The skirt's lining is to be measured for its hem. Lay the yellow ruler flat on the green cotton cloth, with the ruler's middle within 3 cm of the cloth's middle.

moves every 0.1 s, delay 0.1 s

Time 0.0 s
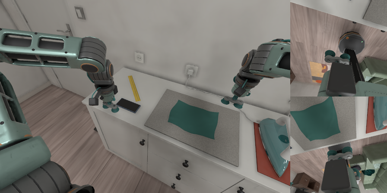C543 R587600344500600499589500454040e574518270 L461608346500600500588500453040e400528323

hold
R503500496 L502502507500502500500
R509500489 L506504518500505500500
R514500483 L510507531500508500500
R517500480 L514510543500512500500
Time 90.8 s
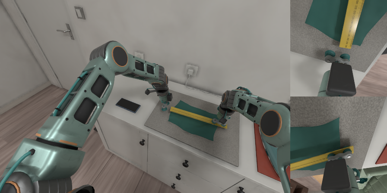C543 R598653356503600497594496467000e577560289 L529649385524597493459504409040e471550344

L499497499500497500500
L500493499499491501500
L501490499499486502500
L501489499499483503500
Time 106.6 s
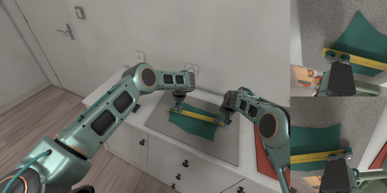C543 R602653358504600499598496478040e578562290 L544652380500600500593501464000e494564337

R511499496501513501500
R511499497500509501500
hold
hold
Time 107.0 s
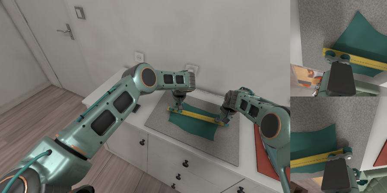C543 R602653358504600499594496466040e579562290 L544652380500600501593501464000e494564337

hold
R511499499501491500500
R512499501501480500500
R512500502500475501500
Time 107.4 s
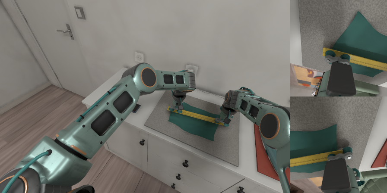C543 R603653358504600499597495476040e579563290 L544652380500600501594501465000e494564337

R511500502500479501500
R511500497501499501500
R510500492501522501500
R510499490500534501500
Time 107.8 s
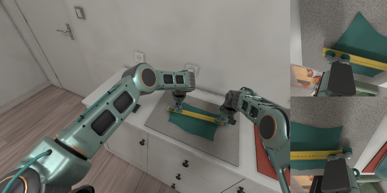C543 R603653358504600500599496489040e579564290 L544652380499600500594501465000e494564337

R509499490500538501500
R508500491500537501500
R507500492500532501500
R509500495500511501500
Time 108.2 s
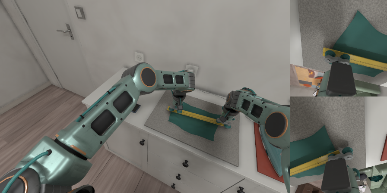C543 R603653356503600498581496442040e581561289 L543653380499600500593501463000e494564337

R511500498500489501500
R512500500500478500500
R507500503501476501500
R502500503501484501500
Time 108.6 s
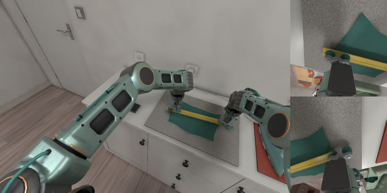C543 R607653355504600498589496456040e582562288 L542653381500600500593500464000e492563338

R501500501
hold
hold
R503500501500492500500
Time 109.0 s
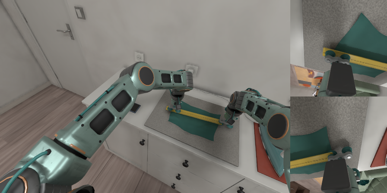C543 R607653356503600499593497464040e582562288 L542653381500600500593500464000e492563338

R506500501500484499500
R506500501500483499500
R505500501500487500500
R505500498500501500500
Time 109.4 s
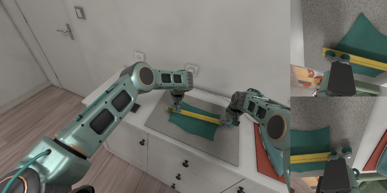C543 R609653356504600500599496484040e583563288 L542653381500600500593500464000e492563338

R506500495500514500500
R506500493500522500500
R506500492500523500500
R506499495500509500500
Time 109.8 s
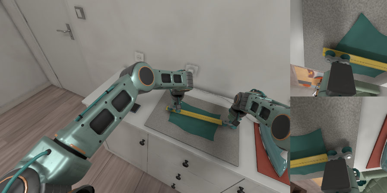C543 R612653354504600499593496463040e584562288 L542653381500600500593500464000e492563338

R506500499500495500500
R503500501500494500500
hold
R500500500500499500500
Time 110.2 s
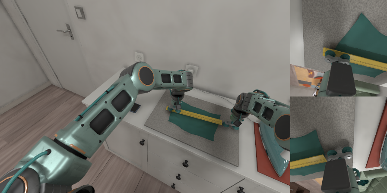C543 R614653353504600499593496464040e586562287 L542653381500600500593500464000e492563338

hold
R500498500
R500490499
R501479497
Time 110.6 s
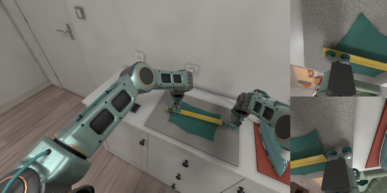C543 R614652353504600499593496464040e586562287 L542653381500600500593500464000e492563338

R500468493 L502500498500500501500
R498459488 L504501496501500502500e507507497
R496457483 L506503494e506506497
R493460479 L506506494
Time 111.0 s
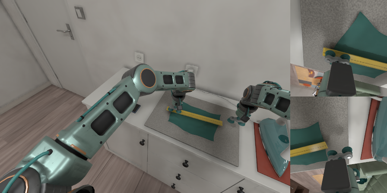C543 R613636348504600500593496464040e584544283 L543654380498600501593502464000e494565337

R489462475 L505507496
R487465473 L503507498
R487473475 L501506500
R489481479 L500506500
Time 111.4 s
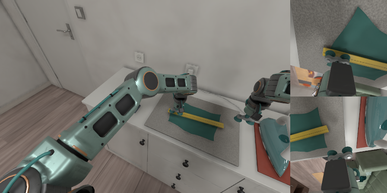C543 R609622339504600500593496464040e581529276 L545656379498600501593502464000e496567336

R494490488
hold
L500500501
hold
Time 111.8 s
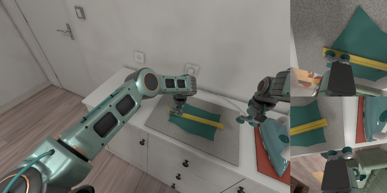C543 R607618334504600499593496464040e579521271 L545657379498600501593502464000e496568336

L500500500500500500530
hold
hold
hold
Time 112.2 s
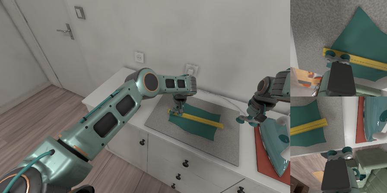C543 R607618334504600499593496464040e579522272 L545657379498600501593502464040e496568336

hold
hold
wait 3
L500498500
L500495500
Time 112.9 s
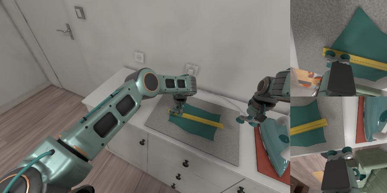C543 R607618334504600499593496464040e579522271 L545657379498600501593502464040e496567336

L500492500
L499490500
L499486500
L500484500
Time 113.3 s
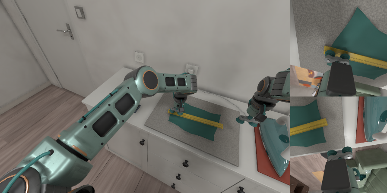C543 R607618334504600499593496464040e579522271 L545654379498600501593502464040e495565336

L500489499
hold
hold
hold
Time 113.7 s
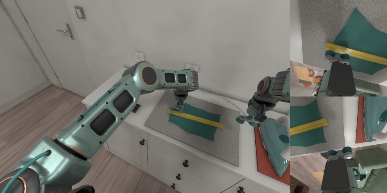C543 R607618334504600499593496464040e579522272 L545650379498600501593502464040e494562336

hold
L496483500
L491466501
L481459502
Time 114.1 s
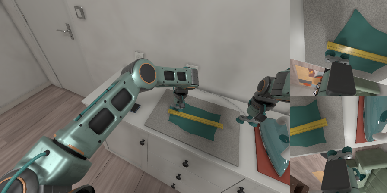C543 R607618334504600499593496464040e579522271 L543645379498600501593502464040e493560336

L472460503
L465462504
L462466505
L465473505e467479505
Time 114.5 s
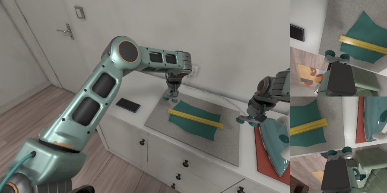C543 R607618334504600499593496464040e579522271 L531628381499600502593502464040e481545339

L471481504
L483490502
hold
hold
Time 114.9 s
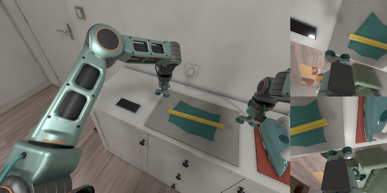C543 R607618334504600499593496464040e580522272 L521621382499600501593502464040e470538340

hold
hold
hold
hold
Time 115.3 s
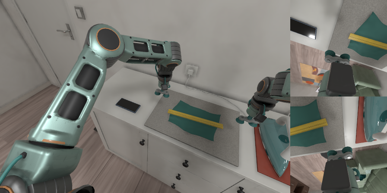C543 R607619334504600499593496464040e579522272 L521621382498600501593502464040e469538340

hold
hold
hold
hold
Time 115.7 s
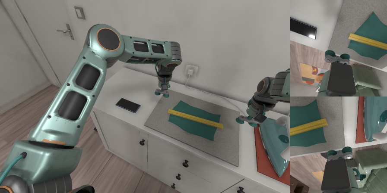C543 R607619334504600499593496464040e579522272 L521622382498600501593502464040e469538340

hold
hold
hold
hold
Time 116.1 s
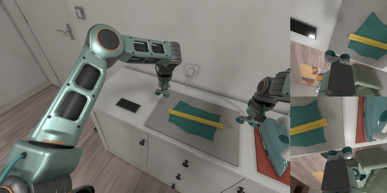C543 R607619334504600499593496464040e579522272 L521622382498600501593502464040e470538340

done
